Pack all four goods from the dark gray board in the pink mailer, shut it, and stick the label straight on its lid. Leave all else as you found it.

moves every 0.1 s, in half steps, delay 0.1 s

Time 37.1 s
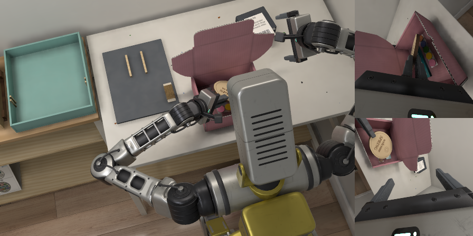C564 R557771447470578555479438576110e632770416 L516835431565556552466582454009e421824367

L502504501
L503500504500500500535
L505498507499500502500
L505500507496500503525
L507504508493500505500
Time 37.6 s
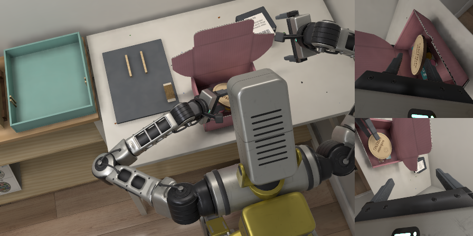C564 R557771447470578555479438576110e632770416 L517835432564557551465581453083e422824369

L507508508490500506506
L505518507483500512500
L504526506479500516500
L504528504478500518500
L503526504479500516500
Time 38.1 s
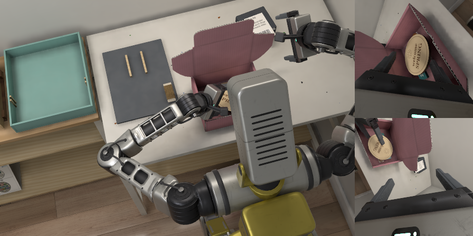C564 R557771447470578555479438576110e632770416 L519840434557572541456568441089e427821378

L503524504479500514500
L501520503482500513500
L501514503482500513500
L500512500482500513500
L496510498481500515500
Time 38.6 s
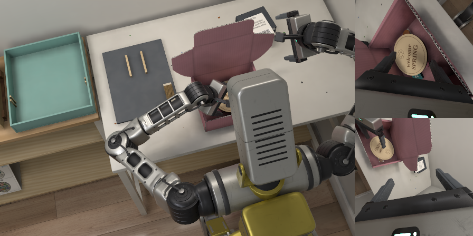C564 R557771447470578555479438576110e632770416 L519845435547584526449550430089e433818385

L493510496479500514500
L492508498482500513500
L494506499486500511500
L496502498
hold
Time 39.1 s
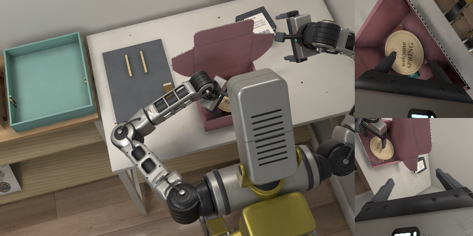C564 R557771447470578555479438576110e632770416 L517847434537592514444534424089e437815390

hold
hold
L500490500
L496476498
L487452494498498499500
L473434487496494498503
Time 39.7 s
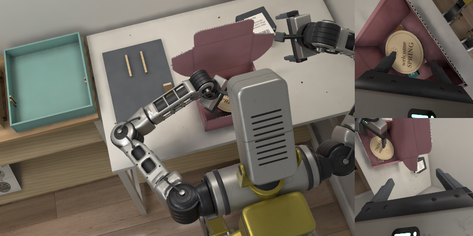C564 R557771447470578555479438576110e632770416 L517844434537592514444534424089e436812390

L453424472492488494500
L437422460488480487503
L423428457486472484500
L416440463482468482500
L409466486479468483500
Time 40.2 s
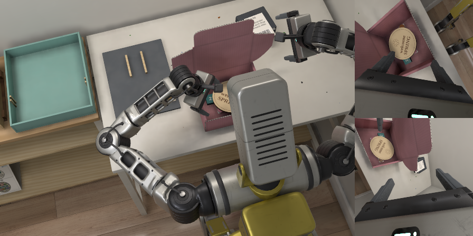C564 R557771447470578555479438576110e632770416 L501824425544589513462531413095e422806377

L402494514479468480505
L404522539479466480500
L412542556480466481500
L423556569480468481500
L431562575480468481505e506518505
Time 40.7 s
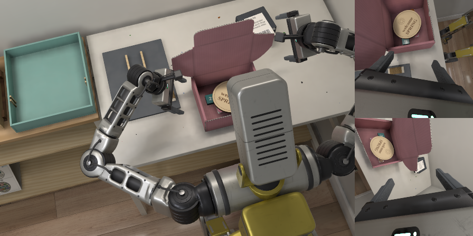C564 R557771447470578555479438576110e632770416 L476827433556582512496517402100e416811367

L440566575481468484500
L449562571485470486500
L464548554487478489500
L479532534492486494500
L491516518496492498500
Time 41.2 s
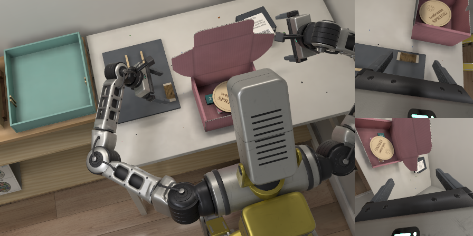C564 R557771447470578555479438576110e632770416 L462841450564575514522500402105e421814372

hold
hold
L502500501502500501500
L500500500
hold
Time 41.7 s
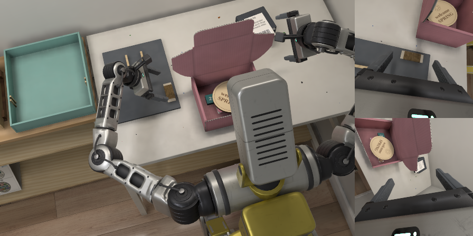C564 R557771447470578555479438576110e632770416 L462843452564575516524500403105e421815372

L503506499
L506514501
L512530504
L515540505
L518544504
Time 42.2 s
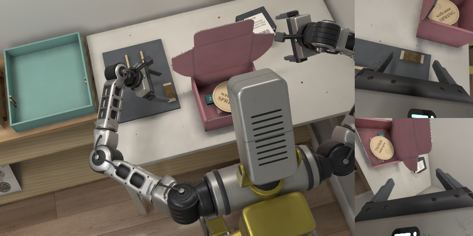C564 R557771447470578555479438576110e632770416 L464849452564575516524500403105e422817372

L516542504
L513532504
L509518504
L504508500
hold
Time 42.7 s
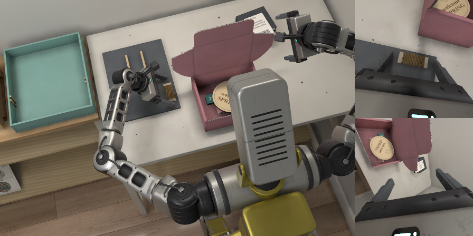C564 R557771447470578555479438576110e632770416 L467856453564575516524500403105e423820373

hold
L499500502500500500467
hold
L500500500
hold
